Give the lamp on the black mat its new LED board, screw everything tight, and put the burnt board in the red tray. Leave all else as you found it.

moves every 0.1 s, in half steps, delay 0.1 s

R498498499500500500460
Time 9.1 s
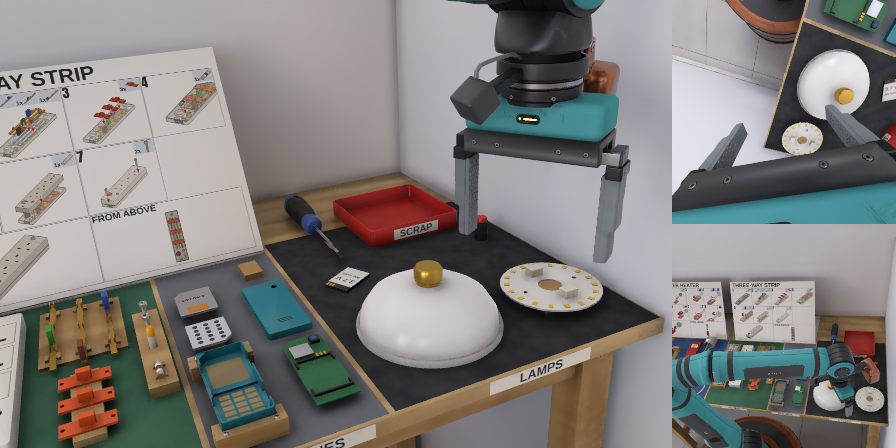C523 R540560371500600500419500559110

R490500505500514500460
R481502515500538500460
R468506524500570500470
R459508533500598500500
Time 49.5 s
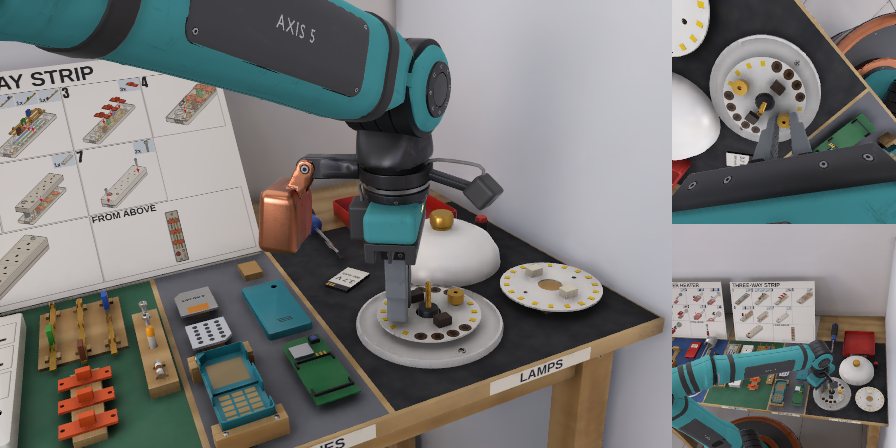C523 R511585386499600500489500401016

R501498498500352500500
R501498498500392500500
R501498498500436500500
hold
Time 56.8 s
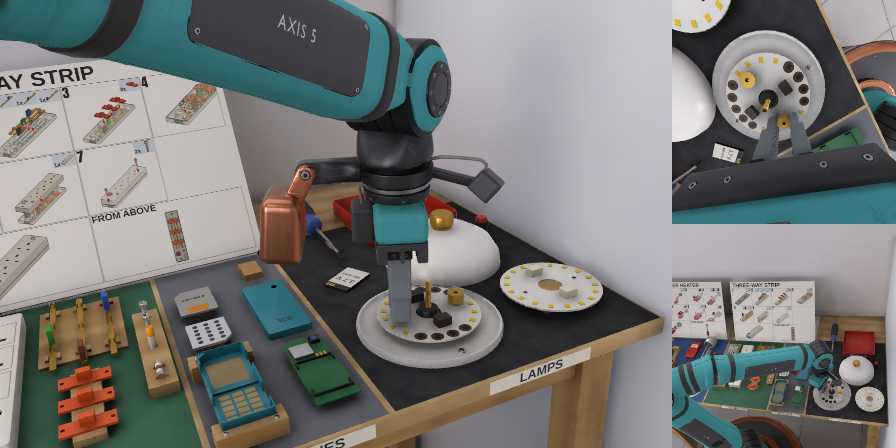C523 R511585386499600500510500400016

R499498498500390500500
hold
hold
hold
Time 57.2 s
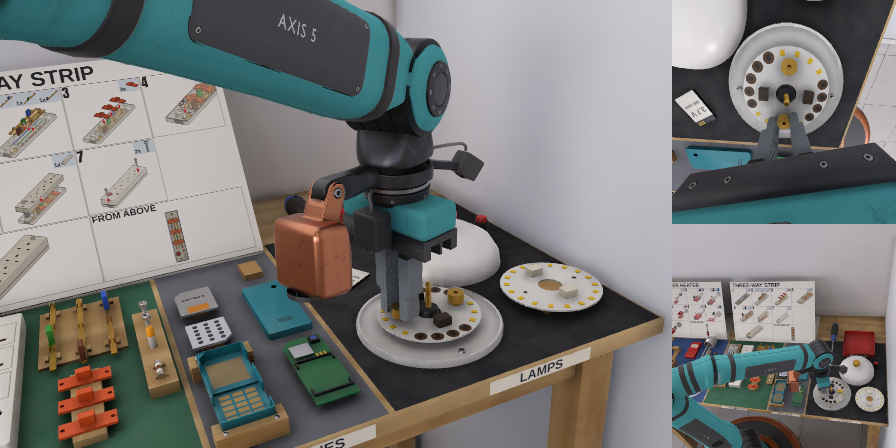C523 R511585386500600500569500428016

hold
hold
R499498498500502500510
R499498498500512500508
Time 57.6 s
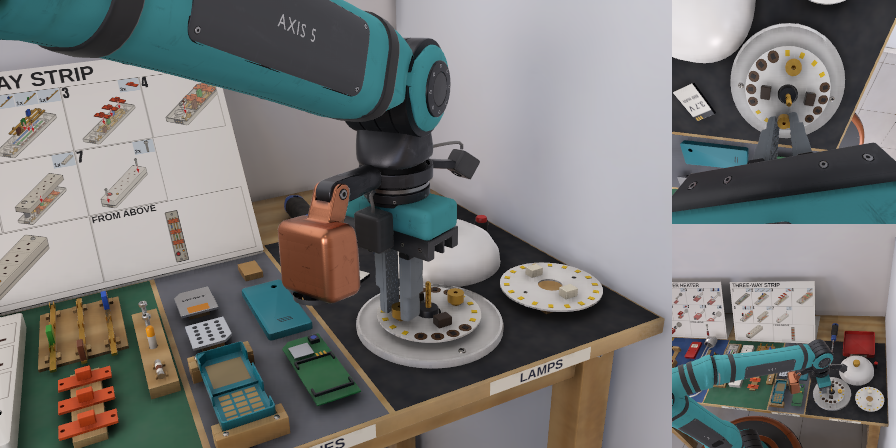C523 R511585386500600500571500430016

R500498500500552500500
R500498500500594500500
R500498500500630500500
R499498498500646500500
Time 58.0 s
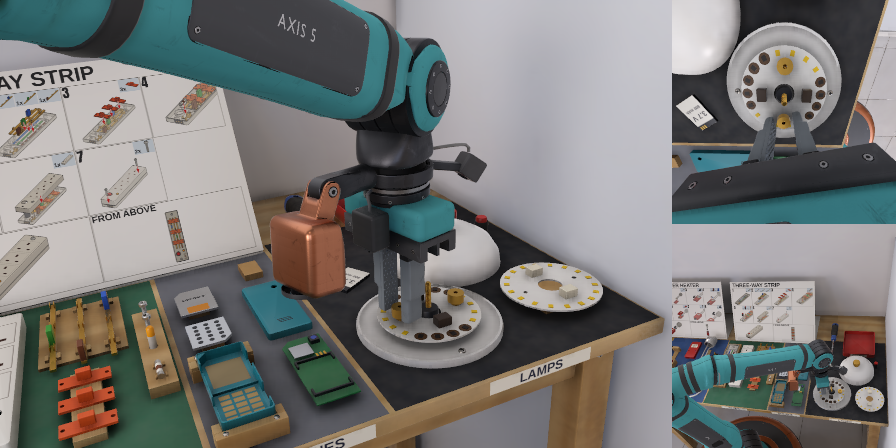C523 R511585386500600499555500417024

R499498498500652500500
R499498498502654501500
R500498500502654501500
R500498500502654499500
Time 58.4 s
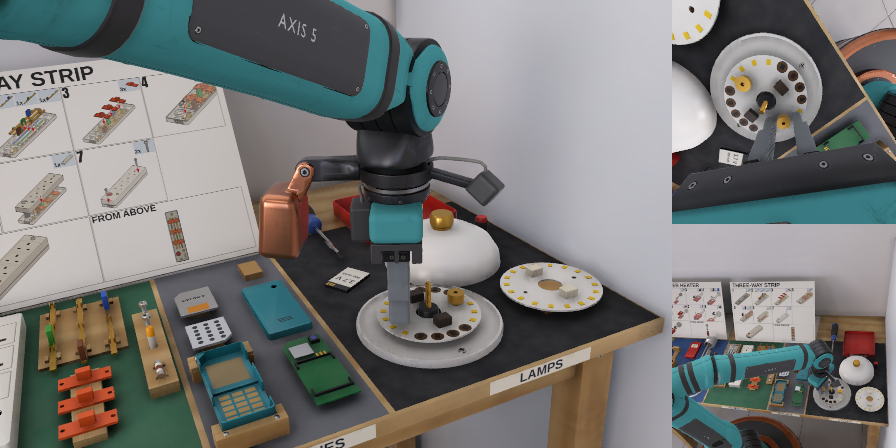C523 R511585386499600500479499402024

R500498500500654500500
R498498499500654500500
R499498498500654500500
R499498498500654500500
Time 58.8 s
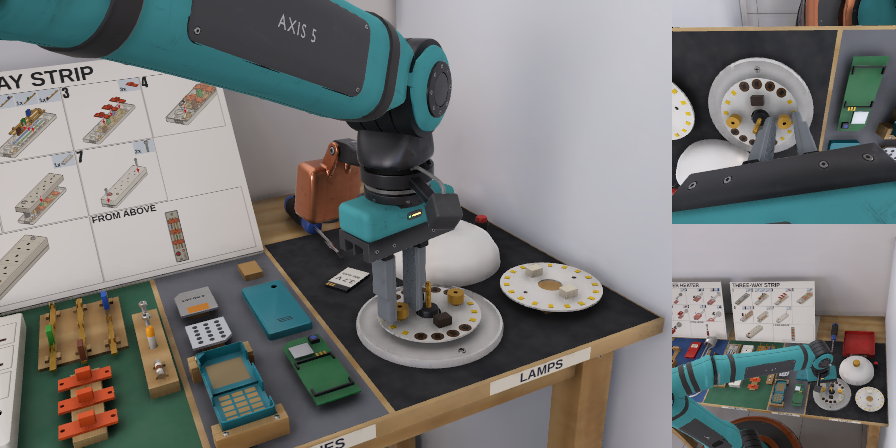C523 R511585386499600500409500459024

R499498498501654498500
R498498499501654498500
R498498499501654498500
R498498499500654500500
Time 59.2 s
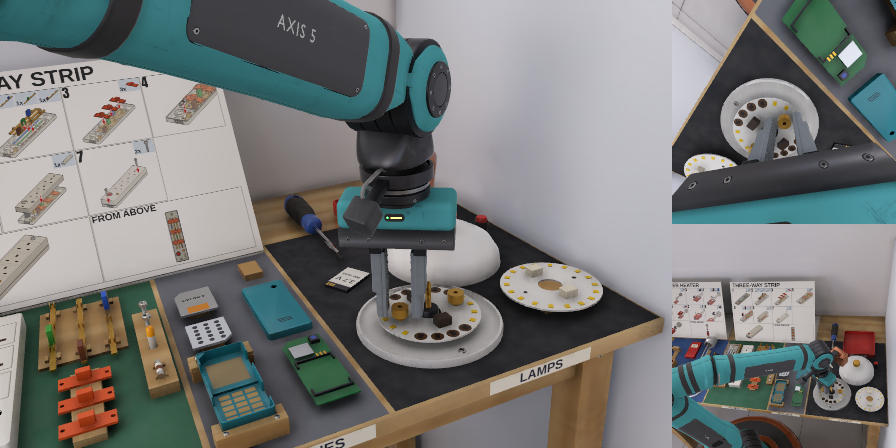C523 R511585386500600500405500530024

R501500498500654500500
R501500498500654500500
R501498498500654500500
R499498498500654500500
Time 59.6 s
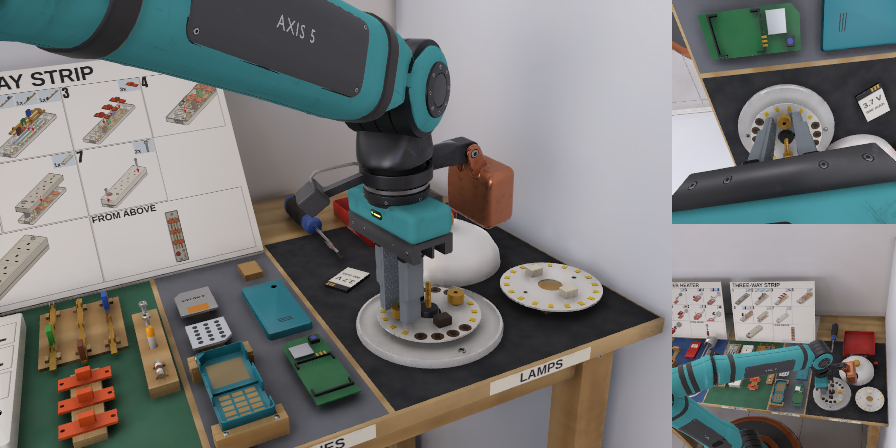C523 R511585386500600500458500591024

R498498499500654500500
R498498499498654499500
R498498499498654499500
R498498499498654499500
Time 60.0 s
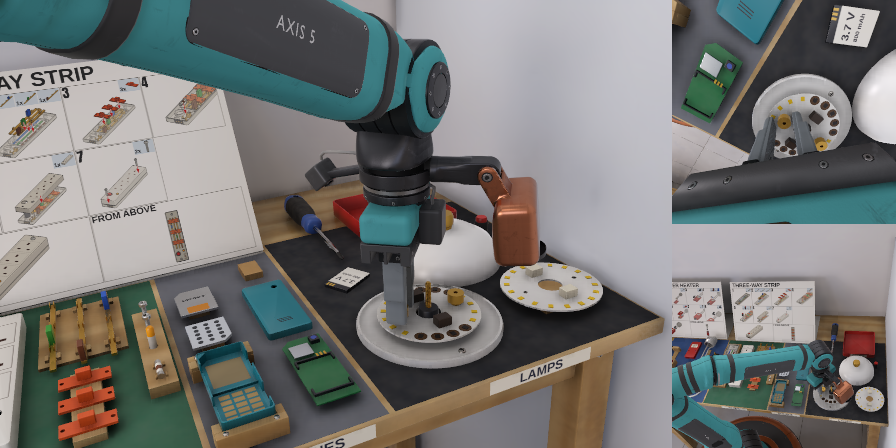C523 R511585386500600500539500592024

R499498498500654500500
R499498498500654500500
R501498498500656500500
R500500500500648500500
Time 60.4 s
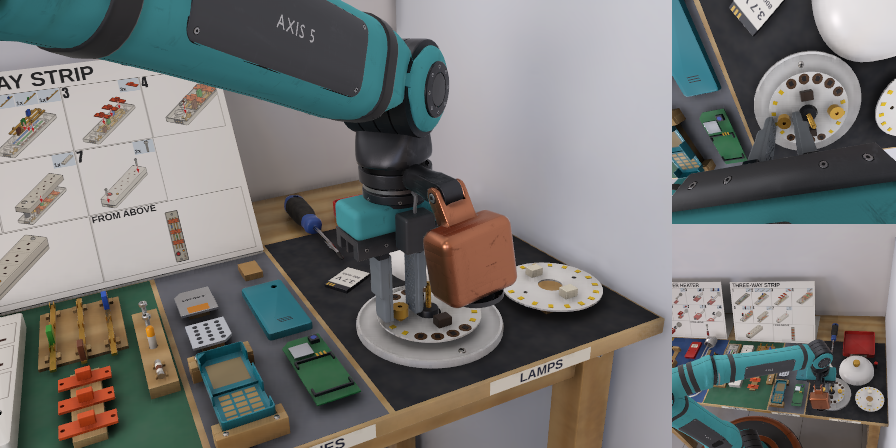C523 R511585386500600500594500533024

R500500500500608500500
R498498499500562500500
R499498498
R499498498500508500476
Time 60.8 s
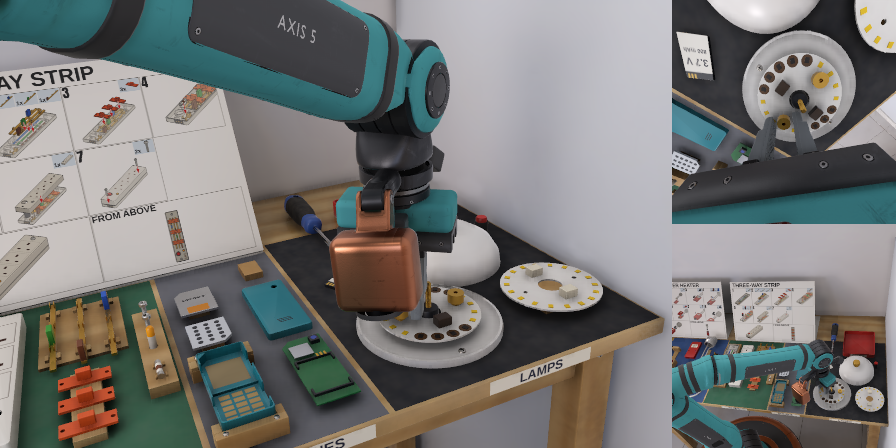C523 R511585386500600500595500469024

hold
hold
hold
R500498500500492500500
R500498500500454500500
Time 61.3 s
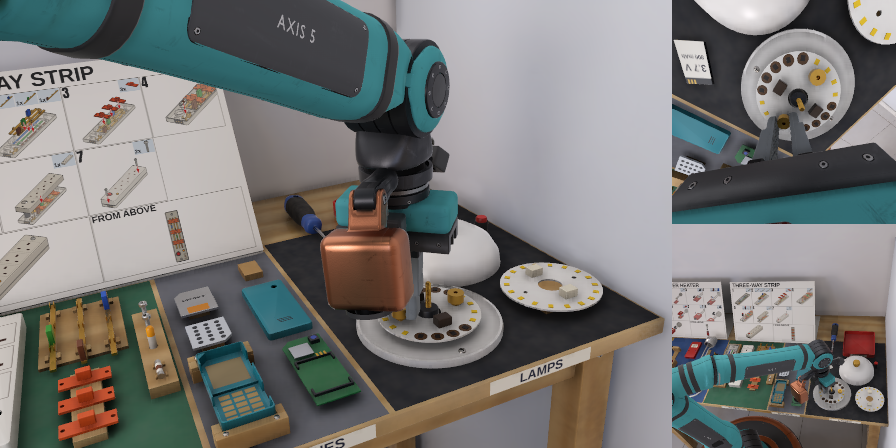C523 R511585386500600499594500466016

R500498500500410500500
R501498498500372500500
R501498498500354500500
R500498500500348500500
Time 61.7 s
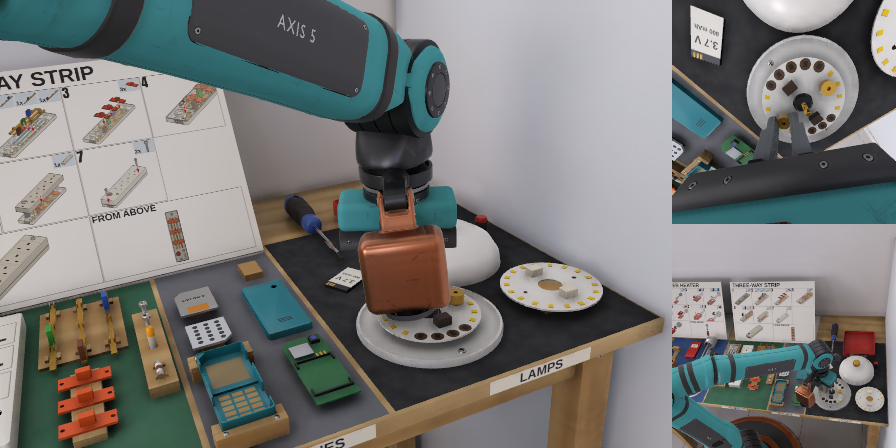C523 R511585386500600499600500502016

R498498499500346500500
R498498499500346500500
R498498499500346500500
R499498498500346500500
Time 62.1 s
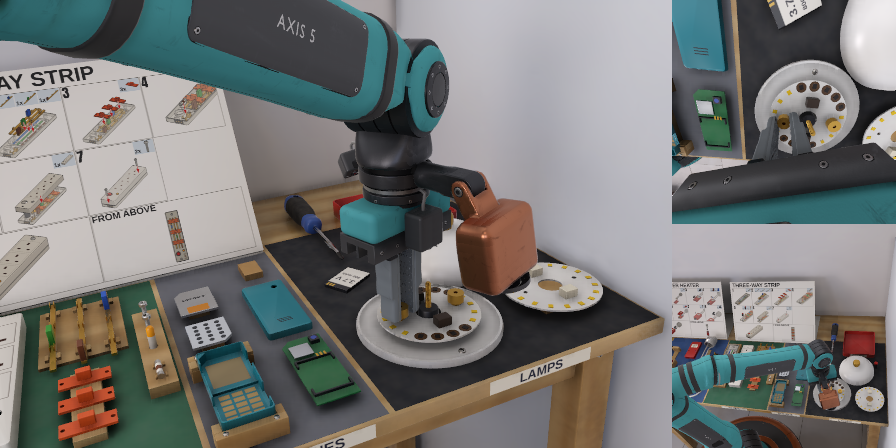C523 R511585386500600500567500575016

R499498498500346500500
R499498498500344500500
R499498498500344500500
R499498498500344500500
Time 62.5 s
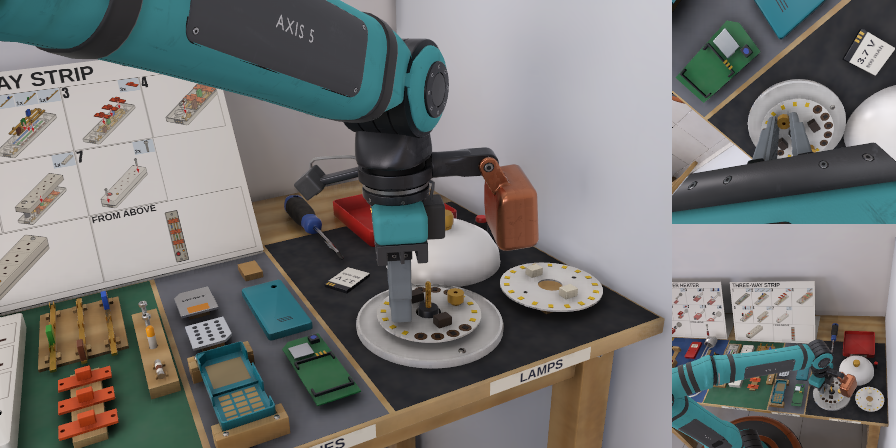C523 R511585386501600500490500599016

R499498498500346500500
R499498498500346500500
R499498498500346500500
R499498498500346500500
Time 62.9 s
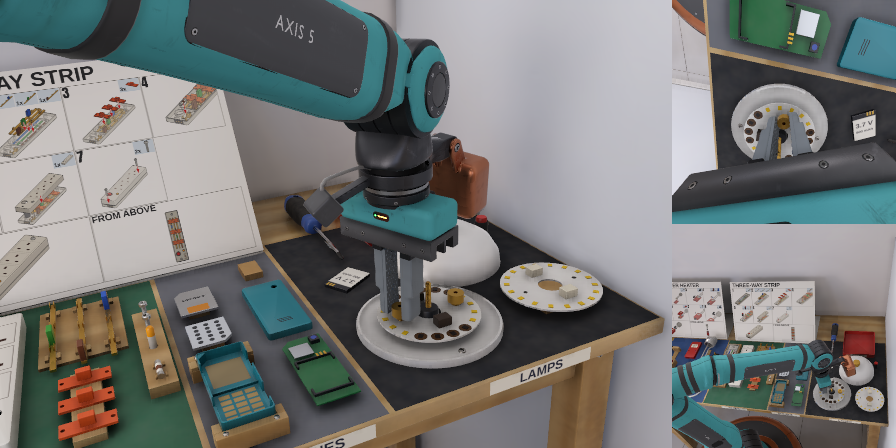C523 R511585386500600501419500559016

R499498498498344499500
R499498498498344499500
R499498498500344500500
R499498498500346500500
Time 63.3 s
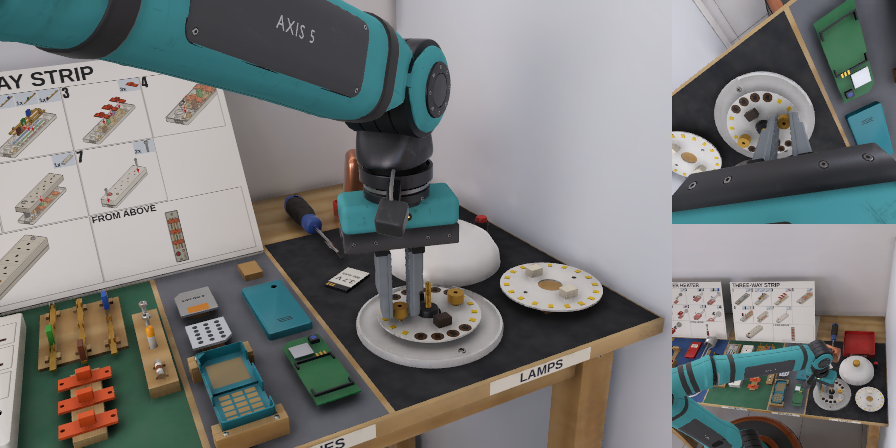C523 R511585386500600501402500479016

R499498498500346500500
R499498498500346500500
R501498498500346500500
R501498498500344500500
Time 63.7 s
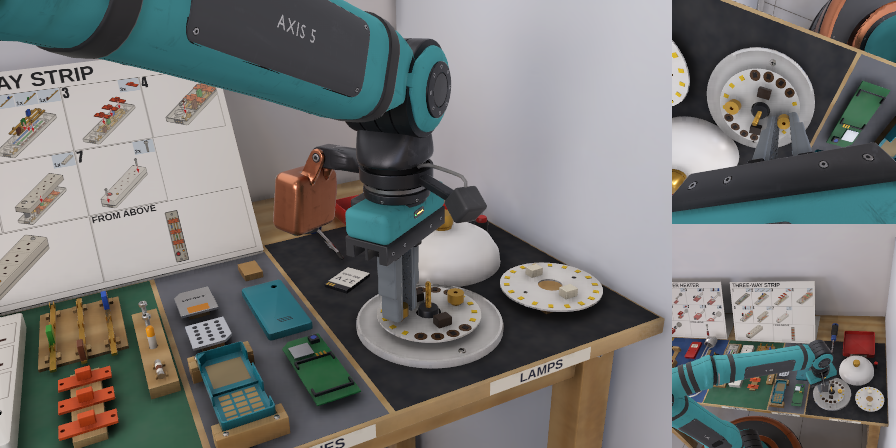C523 R511585386499600500449500414016

R501498498500344500500
R501498498500344500500
R501498498500354500500
R501498498501392498500
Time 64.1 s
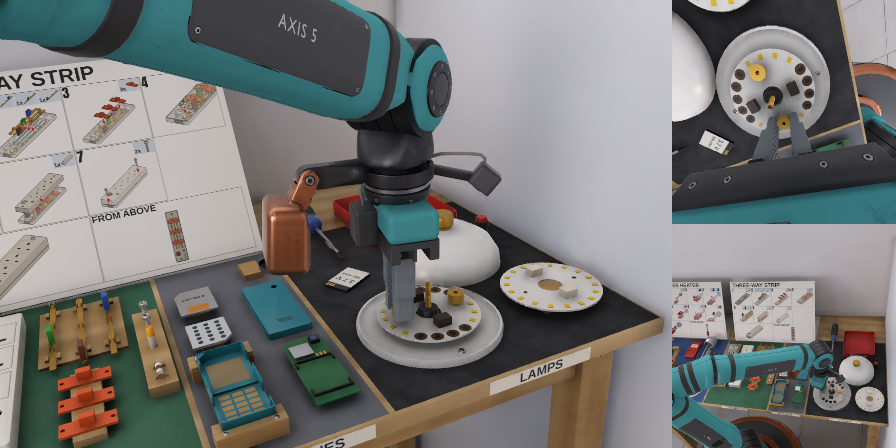C523 R511585386499600500530500405016

hold
hold
R501498498500490500500
hold
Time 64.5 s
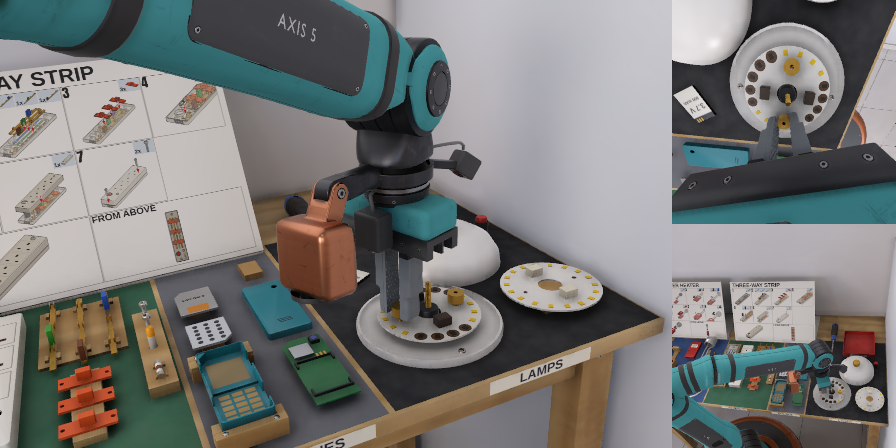C523 R511585386500600500570500428016

hold
hold
R501498498500504500510
R501498498500514500507
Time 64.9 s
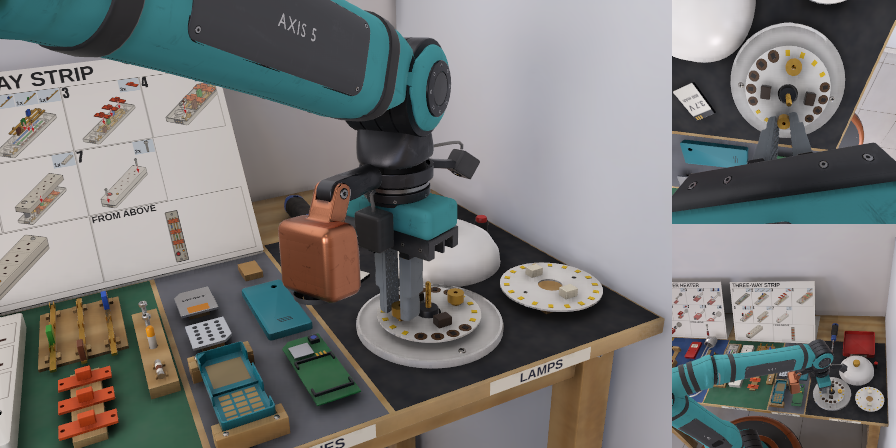C523 R511585386499600499571500430016

R498498499500552500500
R498498499500594500500
R498500499501628498500
R498500499501644498500
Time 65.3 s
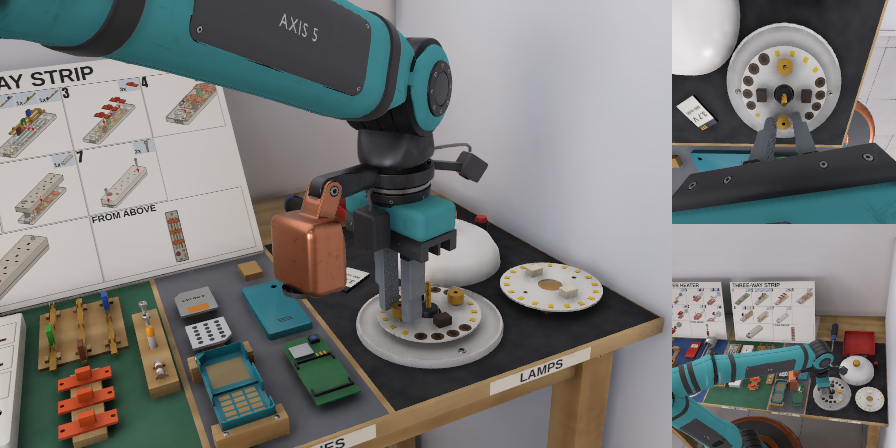C523 R511585386499600499555500416023

R499500498500650500500
R499498498502652501500
R501498498502652501500
R500498500500644500500
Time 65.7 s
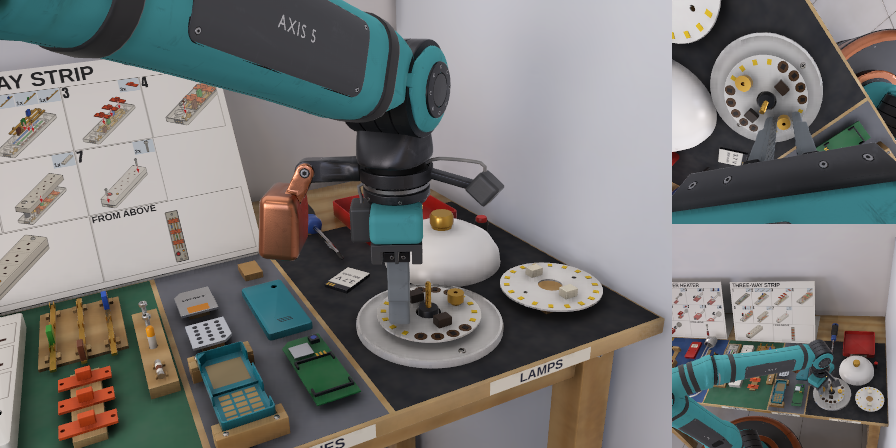C523 R511585386500600500480500402023

R498498499500606500500
R498498499500562500500
hold
R499498498501508498476
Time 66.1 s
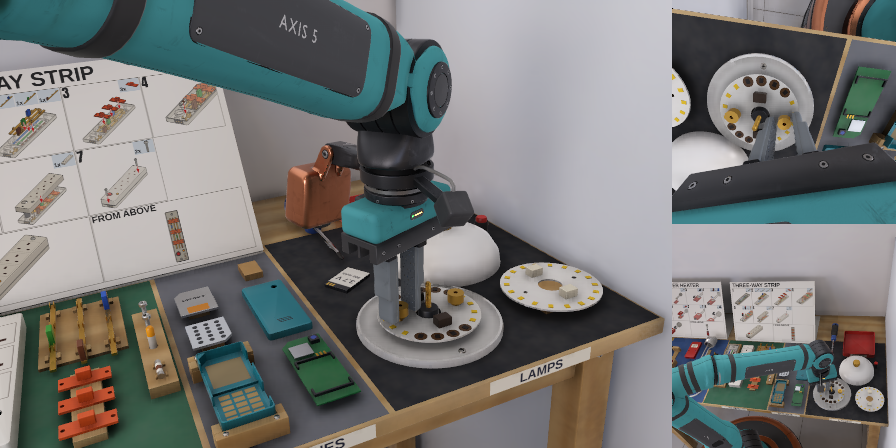C523 R511585386499600500425499434023

hold
R499500498500500500500
hold
R499498498500492500500
R499498498500454500500
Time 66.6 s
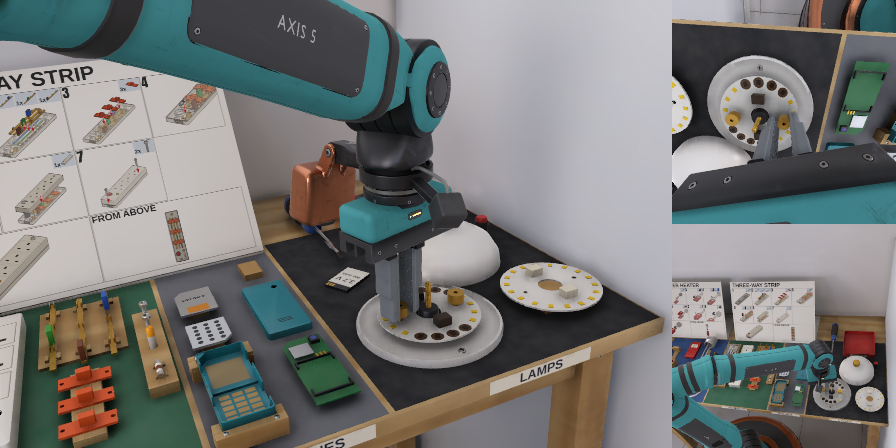C523 R511585386500600500423500436016

R499498498500408500500
R499496498500372500500
R499496498500354500500
R499496498500348500500
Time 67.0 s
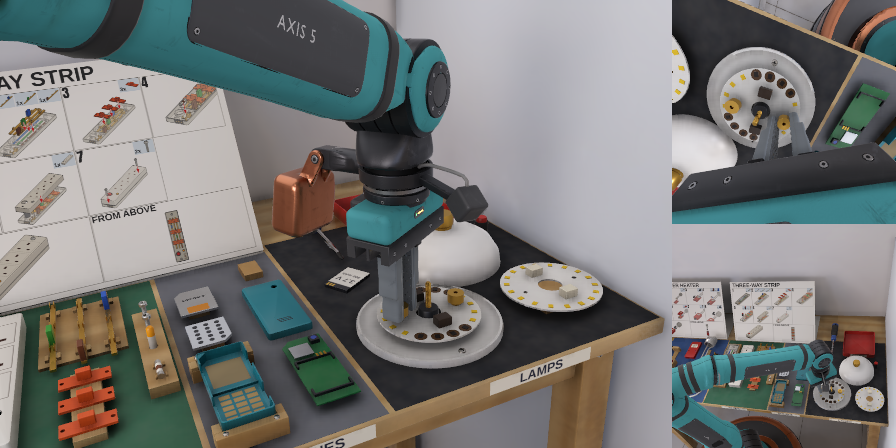C523 R511585386500600500451500413016

R499494498500346500500
R499494498500346500500
R499494498500354500500
R499494498500392500500
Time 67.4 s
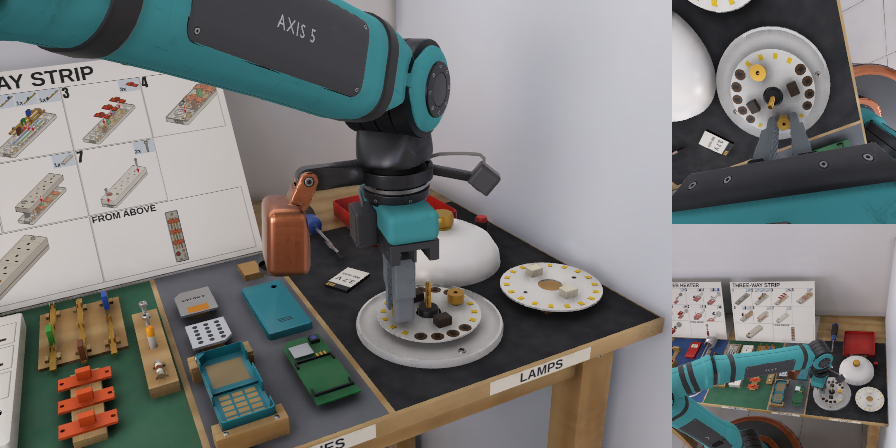C523 R511585386500600500531500405016

hold
hold
hold
hold
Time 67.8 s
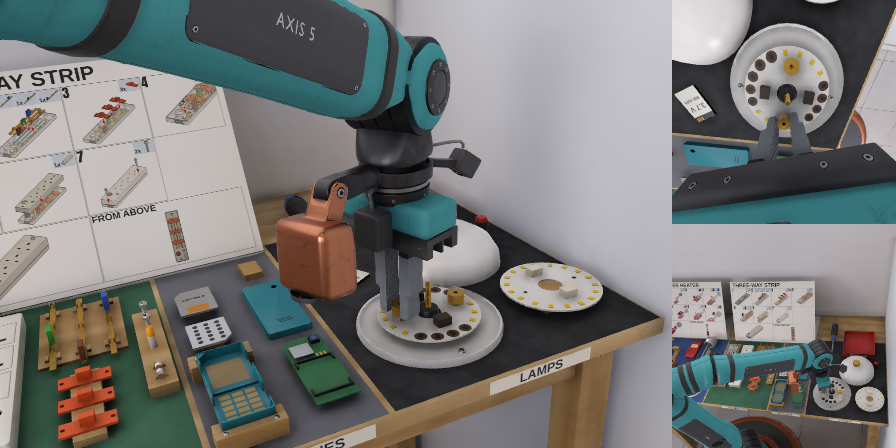C523 R511584386500600500570500428016

R500498500500498500500
hold
hold
R499486498500502500500
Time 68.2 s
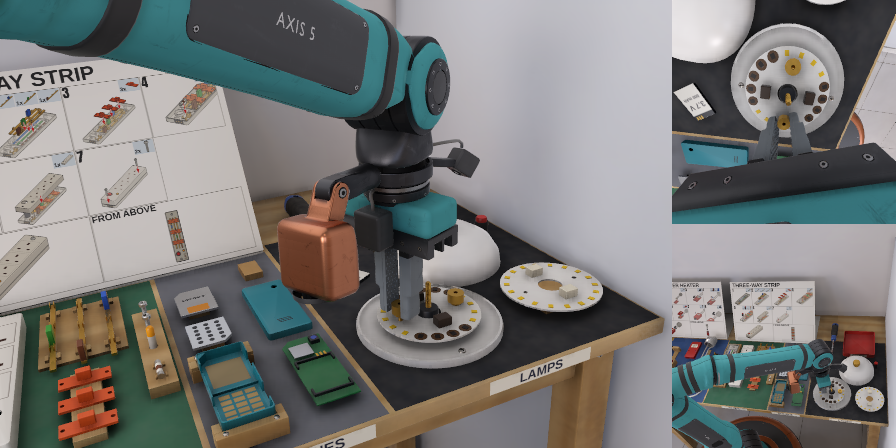C523 R511584386500600500571500429016

R498474499500510500500
R495468503500540500500
R489470507500572500500
R479478515500602500500
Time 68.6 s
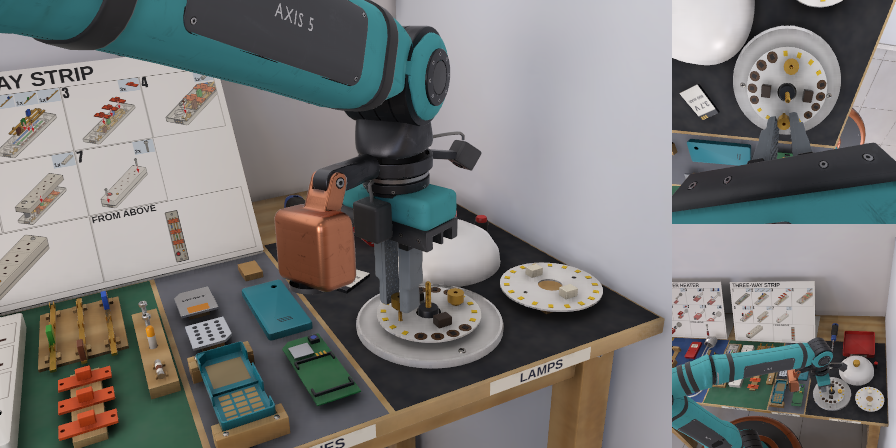C523 R511581386500600500563500423016

R468486524500620500500
R459492532502628501500
R454496536502630501500
R450498539502632501500
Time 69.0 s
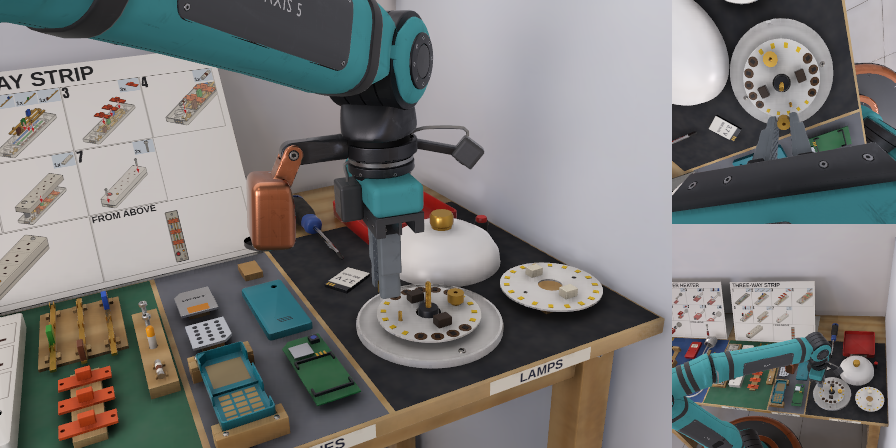C523 R507579389500600499514499401016

R449498539502634501500
R449500539502634501500
R452504536502636501500
R457510533502636501500
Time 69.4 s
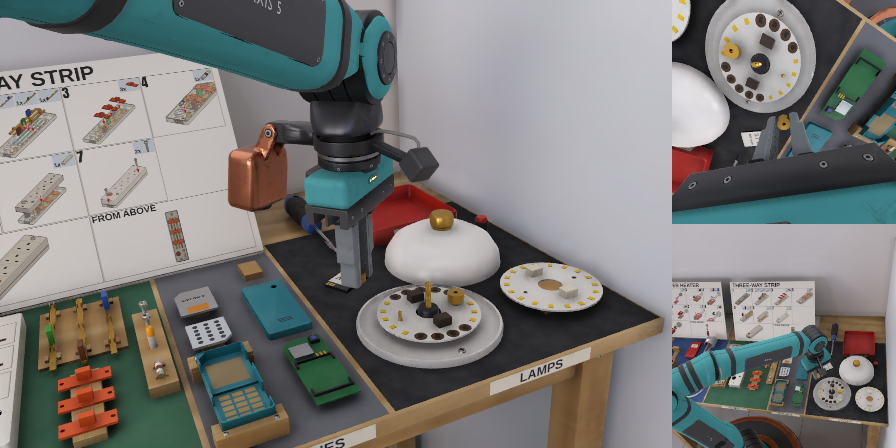C523 R500579395500600500446500416016

R467522526502638501500
R476532518502634501500
R484542510500610500500
R491546503500580500500
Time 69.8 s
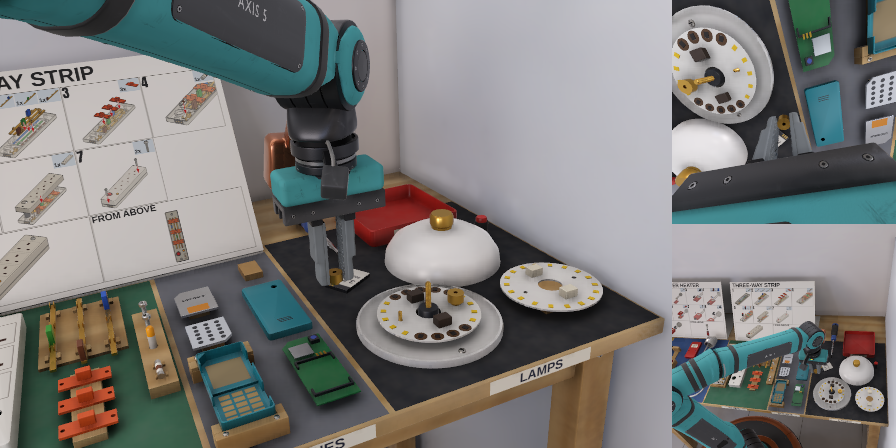C523 R494582400500600500403500474016

R496542501500546500500
R498532499
R499520498
hold
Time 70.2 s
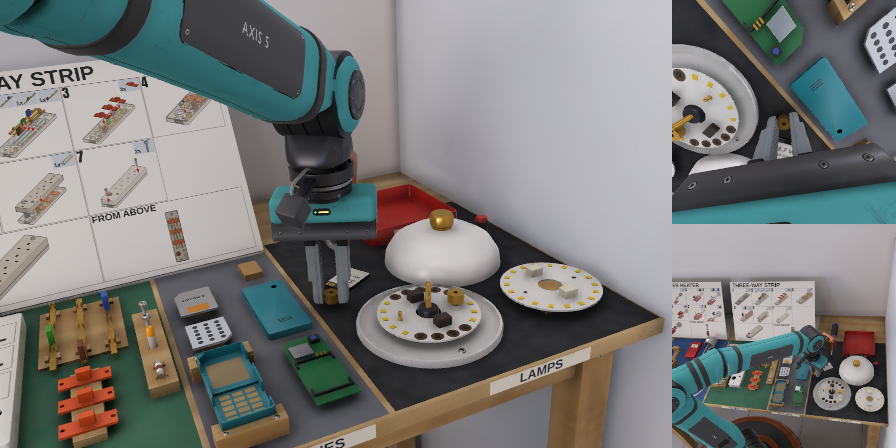C523 R493589401500600500400500509016

hold
hold
R501500498500500500511
hold
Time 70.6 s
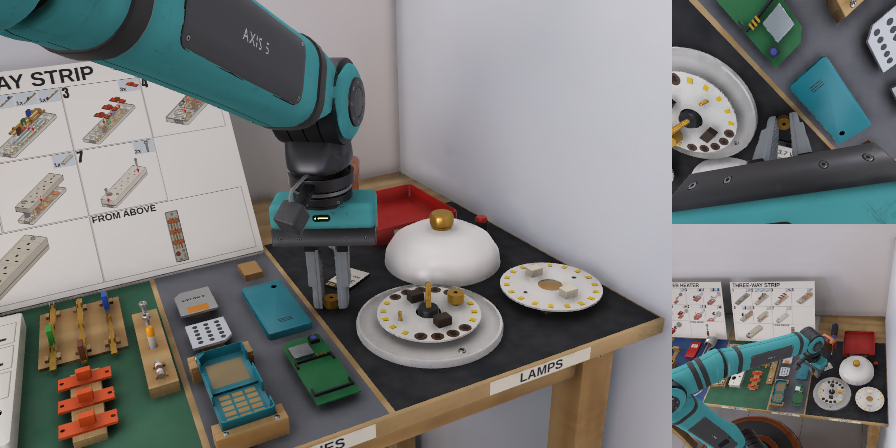C523 R493590401500600500401500510017

hold
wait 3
R498482499500504500500
R498466499500514500500
R498448499500546500500
